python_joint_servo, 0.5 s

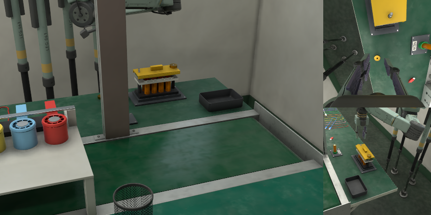R joints -36 100 73 119 73 100 38, 591 -169 114, 0 0 -100, 83 -55 0, 38. Torso joints 548. Camera 1672 -971 633, -64 63 -45, 70 72 1
arm.servo_j([-0.628, 1.740, 1.270, 2.077, 1.278, 1.745, 0.655])
arm.gripper.move(0.038)
torso.move(0.548)

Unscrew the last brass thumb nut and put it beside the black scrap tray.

arm.servo_j([-0.762, 1.692, 1.137, 1.886, 1.304, 1.936, 1.985])
